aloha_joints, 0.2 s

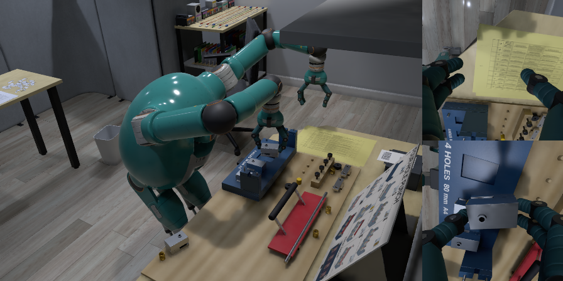R joints 137 40 -83 105 111 -84 75, 400 37 125, 0 -1 -100, 95 31 0, 56, tips 0 -37 145, 12 36 146, -12 36 147. L joints 141 108 -102 112 -72 93 36, 427 404 145, 0 -1 -100, 100 7 0, 75, tips 0 46 145, 12 -46 146, -12 -46 146. Torso joints 372. Base. Camera 886 -1003 852, -50 70 -52, 84 54 -7
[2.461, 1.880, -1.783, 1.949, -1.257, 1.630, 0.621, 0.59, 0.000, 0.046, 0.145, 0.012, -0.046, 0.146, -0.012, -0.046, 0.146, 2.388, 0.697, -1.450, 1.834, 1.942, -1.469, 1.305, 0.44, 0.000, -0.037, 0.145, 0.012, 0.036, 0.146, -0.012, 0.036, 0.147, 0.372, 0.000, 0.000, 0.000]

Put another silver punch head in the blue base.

[2.461, 1.880, -1.783, 1.949, -1.256, 1.630, 0.621, 0.60, 0.000, 0.046, 0.145, 0.012, -0.046, 0.146, -0.012, -0.046, 0.146, 2.424, 0.610, -1.503, 1.853, 1.944, -1.377, 1.645, 0.33, 0.000, -0.013, 0.139, 0.012, 0.017, 0.142, -0.012, 0.016, 0.143, 0.372, 0.000, 0.000, 0.000]
